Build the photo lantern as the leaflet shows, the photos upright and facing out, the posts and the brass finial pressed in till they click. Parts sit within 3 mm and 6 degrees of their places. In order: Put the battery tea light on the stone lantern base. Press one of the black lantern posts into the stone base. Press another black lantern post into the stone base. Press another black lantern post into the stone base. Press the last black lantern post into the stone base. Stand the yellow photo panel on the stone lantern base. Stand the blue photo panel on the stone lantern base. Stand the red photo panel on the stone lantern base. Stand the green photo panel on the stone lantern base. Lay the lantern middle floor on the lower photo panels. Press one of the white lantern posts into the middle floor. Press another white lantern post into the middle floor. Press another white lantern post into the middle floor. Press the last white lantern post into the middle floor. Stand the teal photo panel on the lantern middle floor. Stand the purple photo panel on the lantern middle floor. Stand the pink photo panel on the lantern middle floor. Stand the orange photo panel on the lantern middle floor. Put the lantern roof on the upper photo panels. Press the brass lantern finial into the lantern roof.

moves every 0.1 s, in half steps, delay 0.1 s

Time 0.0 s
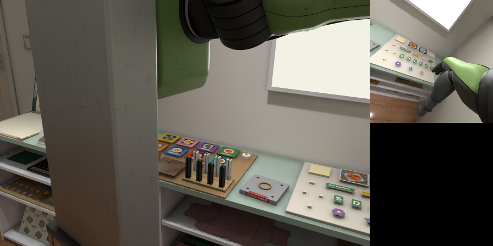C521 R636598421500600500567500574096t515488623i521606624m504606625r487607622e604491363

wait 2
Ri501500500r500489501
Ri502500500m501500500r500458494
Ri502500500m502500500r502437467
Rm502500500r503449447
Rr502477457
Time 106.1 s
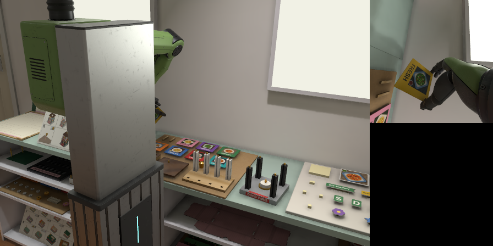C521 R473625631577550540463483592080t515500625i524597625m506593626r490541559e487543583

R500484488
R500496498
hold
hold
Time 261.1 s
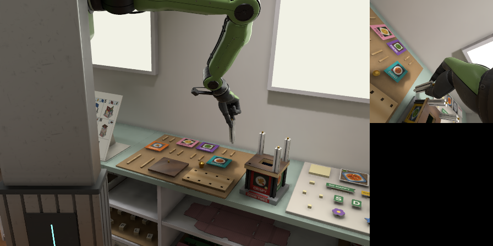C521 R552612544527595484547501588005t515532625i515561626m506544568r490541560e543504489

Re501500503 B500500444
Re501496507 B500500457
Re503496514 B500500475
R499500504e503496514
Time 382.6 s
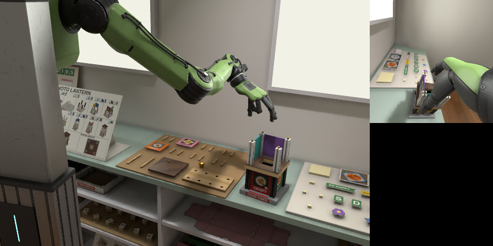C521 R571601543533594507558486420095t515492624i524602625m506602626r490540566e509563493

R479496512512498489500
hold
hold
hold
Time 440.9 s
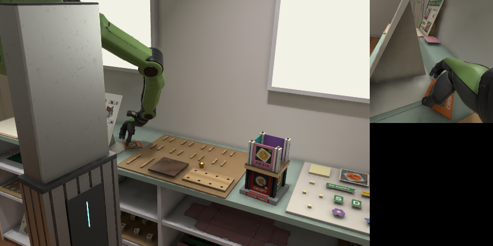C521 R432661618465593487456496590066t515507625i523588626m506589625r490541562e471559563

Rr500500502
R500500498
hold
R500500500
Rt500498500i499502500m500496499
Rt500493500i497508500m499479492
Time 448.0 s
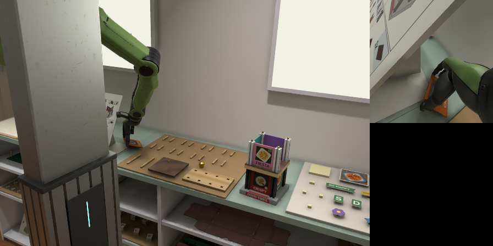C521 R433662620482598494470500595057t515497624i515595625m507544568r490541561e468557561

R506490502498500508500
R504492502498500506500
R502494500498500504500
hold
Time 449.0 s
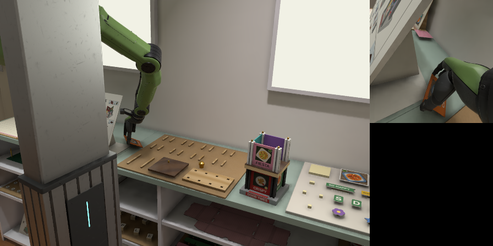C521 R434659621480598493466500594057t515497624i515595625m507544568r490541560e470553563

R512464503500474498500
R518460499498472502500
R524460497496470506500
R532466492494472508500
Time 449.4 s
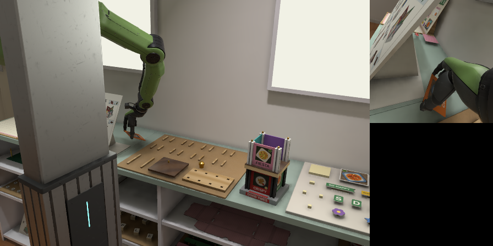C521 R437652621483598490451500587057t515497624i515595625m507544568r490541560e472546567

R539470488496472506500
R545480483498474502500
R549488479502478498500
R551494477502484498500
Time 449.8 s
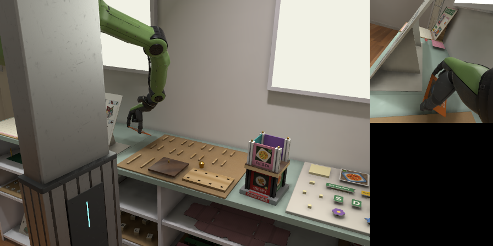C521 R446646618482597484432500574057t515497624i515595625m507544568r490541560e474539571

R551496475502486498500
R551498475502490498500
R551500477502492498500
R549506477504496496500
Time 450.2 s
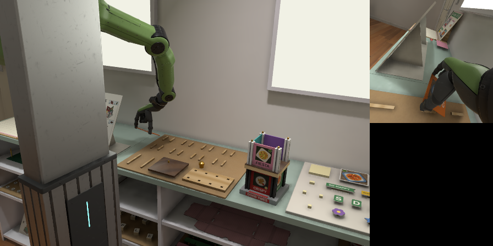C521 R457645614485598484426500567057t515497624i515595625m507544568r490541560e475539568

R545512477506498494500
R535518480508500494500
R525522482508500492500
R513516491
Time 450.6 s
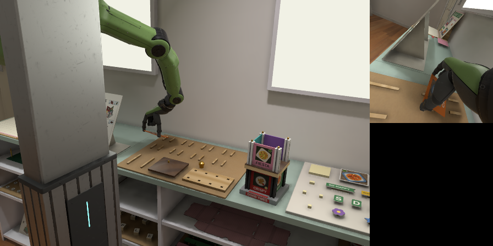C521 R466648609489599488425500566057t515497624i515595625m507544568r490541560e476542564

hold
hold
hold
R496516496506500496500
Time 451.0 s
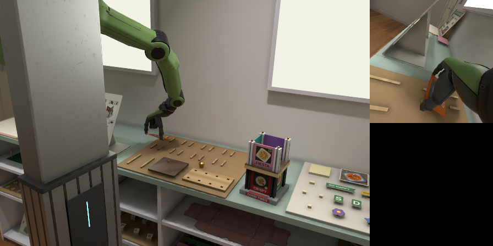C521 R467650609491599490425500566057t515497624i515595625m507544568r490541560e476543563

R492532492509498491500
R489538489511500489500
R487538489511500489500
R489534489509500491500
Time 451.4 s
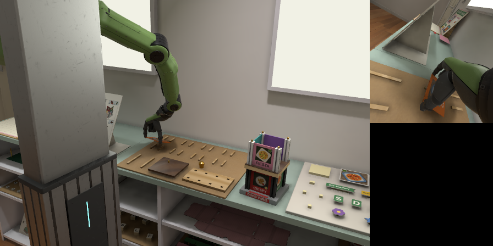C521 R466656607497600497425500566057t515497624i515595625m507544568r490541560e475548559

R492526492508500494500
R498520496506500496500
R498520498506500496500
R498520498506500494500
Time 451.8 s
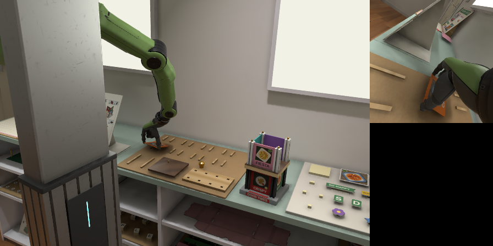C521 R465662606501600502425500566057t515497624i515595625m507544568r490541560e474552556

R498518498506500494500
hold
R500504500
hold
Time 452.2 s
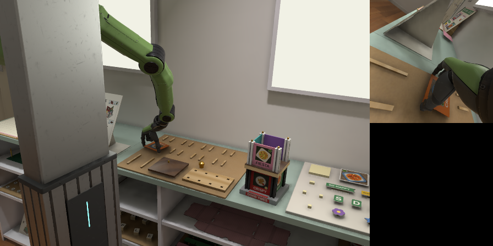C521 R464665606505600505425500566057t515497624i515595625m507544568r490541560e473554555

hold
Rt500504501i500496501
Rt500501500i500499500
Rt500499500i500501500
Rt500498500i500502500
Rt500497500i500503500
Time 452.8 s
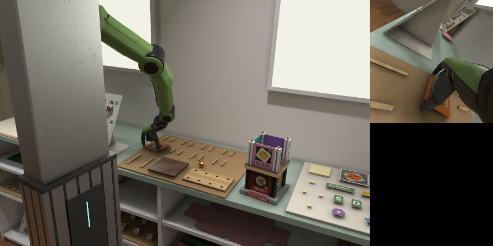C521 R464665606505600505425500566059t515496624i515596625m507544568r490541560e473554555

Rt500496500i500504500
Rt500496500i500505500m500500503r500499503
Rm500500505r500499504
R500496500m499500505r500499504
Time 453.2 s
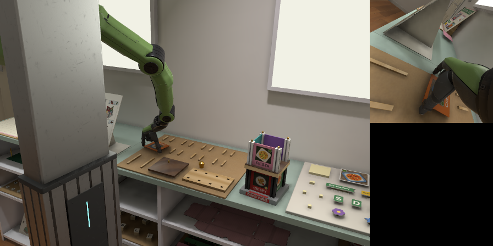C521 R464665606505600505425500566066t515491624i515602625m507544570r490541563e473554555

R502484500496500504500r500500503
R502470502491500509500m500500502
R502458502487500513500
R502454502485500513500m500500501r500500501
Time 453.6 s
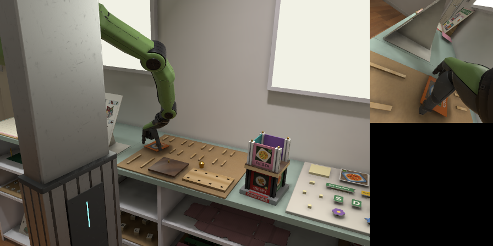C521 R465659606499600499425500566066t515491624i515601625m506544574r490541565e475549558

R500470500489500509500
R498488500
hold
hold
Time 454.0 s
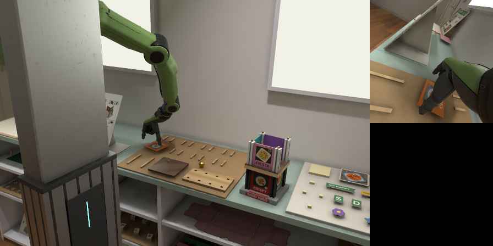C521 R465655606496600494425500566067t515491624i515601625m506544574r490540566e476546560

hold
Ri502502499m500500504
Rt500499500i504503500m499505523
Rt500498499i507504499m499528544
Rt501497499i507505499m500551544
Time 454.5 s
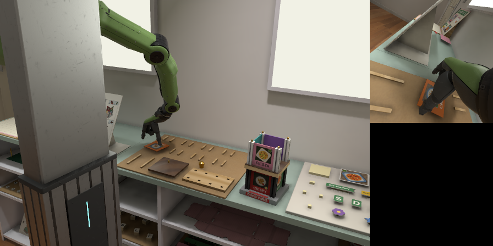C521 R465655606496600494425500566071t515489624i519603625m505549599r490540566e476546560

Rm501555526
Rt500499500m501537507
Rm501517500
hold
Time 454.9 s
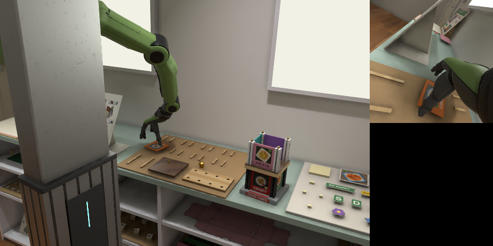C521 R465655606496600494425500566096t515488623i524606624m506604625r490540566e476546560

R500496500500498502500t500504501i500496501m500497500
R502482500496496506500i500498500m500498500r500500499
R502466500491494511500t500508502i500496501m500495500r500500497
R502446502485490515500t500501500i500499500m500499500r500499500
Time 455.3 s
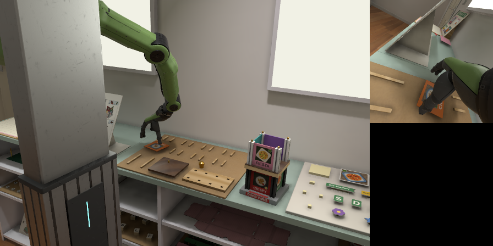C521 R465652606492599491423499564095t515492624i524603625m506603625r490540565e477544562

R502436502483486517500m500499500r500500501
R500440500483488517500
R500456500487492513500t500499500
R500476500492494506500
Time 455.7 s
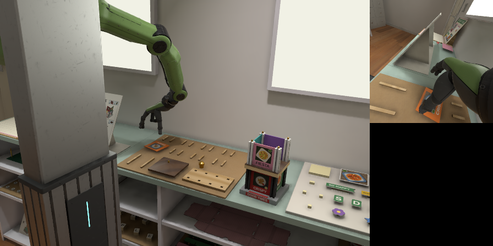C521 R465641606483596480419498558094t515492624i524602625m506602625r490540566e477538566

R498490498
R500498498
hold
hold
R498510500e500510498
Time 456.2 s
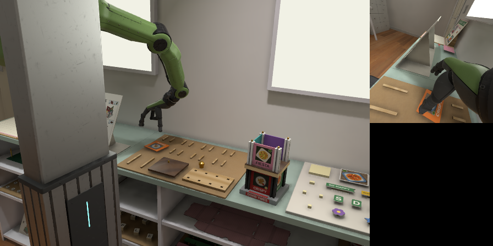C521 R465639606481596477418497557095t515492624i524602625m506602625r490540566e477537568

R498526500e500526498
R500542500e500540498
R502548500e500546498
R500544500e500544500
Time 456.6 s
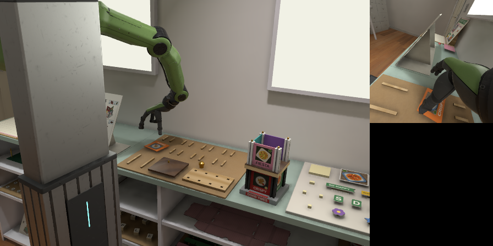C521 R465645606482596478418497557095t515492624i524602625m506602625r490540566e477544568

R500530500e500530500
hold
hold
hold
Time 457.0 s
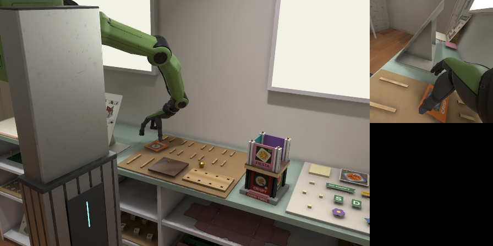C521 R465650606481596477418497557095t515492624i524602625m506602625r490540566e477548568

hold
hold
R498520498508500494500
R496540496515500487500
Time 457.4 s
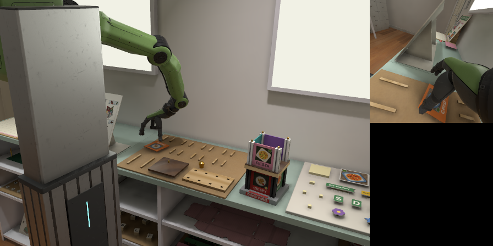C521 R465652606483596479418498557095t515492624i524602625m506602625r490540566e477548567

R496552494521500483500
R498554496521500483500
R498546496517500485500
R498532498513500489500
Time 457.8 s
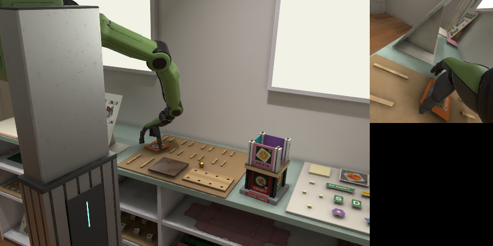C521 R464662605494600494418499557095t515492624i524602625m506602625r490540566e477554562

R498516500508500494500
hold
R500500500
hold
Rt500505500i500495500m500496500
Rt500512500i500487500m500488500
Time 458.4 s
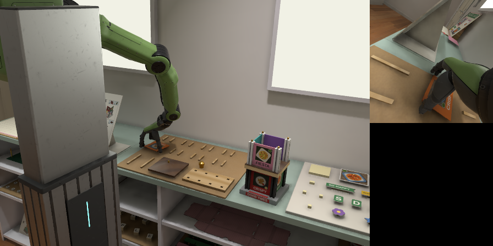C521 R465665605497600497417500556095t515492624i524602625m506602625r490540566e477555561

Rt500512500i500488500m500488500
Rt500502500i500499500m500499500
Rt500504501i500503501m500499500r500500498
Rr500500497
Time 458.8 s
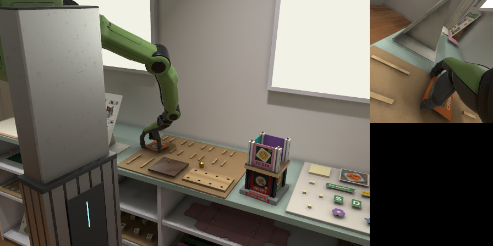C521 R464665605497600497417500556080t515498624i524590625m506596625r490540566e477555561

Rt500508501i500497500m500494500
Ri500496500r500500497
Rt499506500r500500497
hold
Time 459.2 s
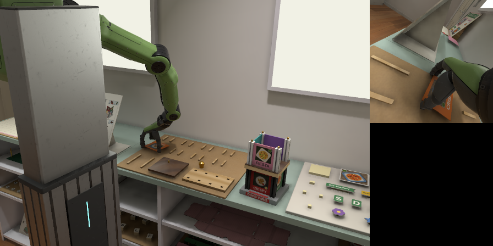C521 R464665605497600497417500556079t516500625i524590626m506597625r490540562e477555561

Rr500501498
R498496500498500500500r500501498
R500482500492500506500
R500464500487500513500
